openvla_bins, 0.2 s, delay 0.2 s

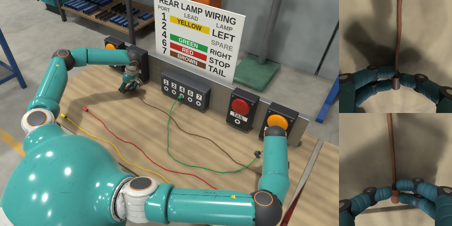R 405 268 1043, 22 82 53, 66 -53 53, 7, tips 0 -14 129, 12 9 130, -12 12 131. L -217 -119 1446, -22 56 80, -67 51 -54, 7, tips 0 14 130, 12 -9 130, -12 -11 132. Base. Camera 930, 0 -72 -69

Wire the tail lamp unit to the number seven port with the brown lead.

127 121 123 128 128 128 0 128 128 128 128 128 128 128 128 128 130 123 121 128 128 128 0 128 128 128 128 128 128 128 128 128 128 128 128
